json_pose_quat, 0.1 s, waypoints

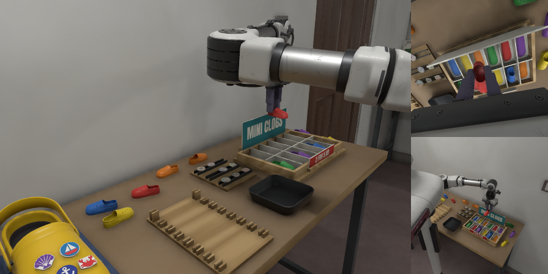R 591 -389 156, 1 -1 -100, -46 -89 0, 21. Base. Camera 403 514 385, 40 -85 -33, -91 -41 -3
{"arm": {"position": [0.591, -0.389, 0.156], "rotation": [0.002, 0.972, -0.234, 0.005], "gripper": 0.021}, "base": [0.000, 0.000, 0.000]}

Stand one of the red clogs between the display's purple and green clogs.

{"arm": {"position": [0.562, -0.348, 0.126], "rotation": [0.003, 0.968, -0.251, 0.000], "gripper": 0.000}, "base": [0.001, 0.000, 0.000]}
